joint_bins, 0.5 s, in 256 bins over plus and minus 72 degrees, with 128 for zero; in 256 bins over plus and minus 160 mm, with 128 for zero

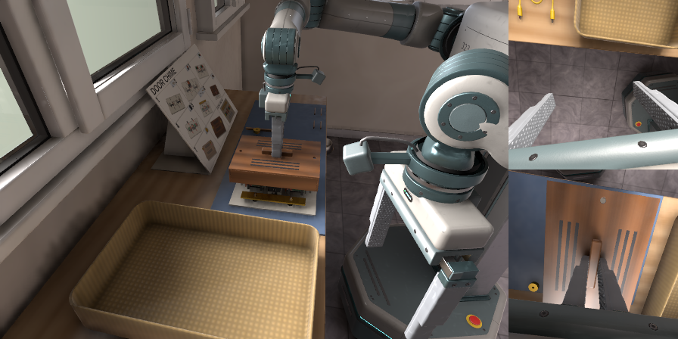R joints 99 9 -95 87 -81 87 -89, 605 43 894, -1 -1 -100, 24 97 -1, 15. L joints 105 74 -88 108 99 -105 35, 503 487 974, 0 0 -100, 0 -100 0, 128. Torso joints 591. Base. Camera 704 732 1351, -5 -80 -60, -100 6 0

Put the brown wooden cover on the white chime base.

128 128 128 128 128 128 128 0 128 128 128 128 128 128 128 255 128 128 128 128
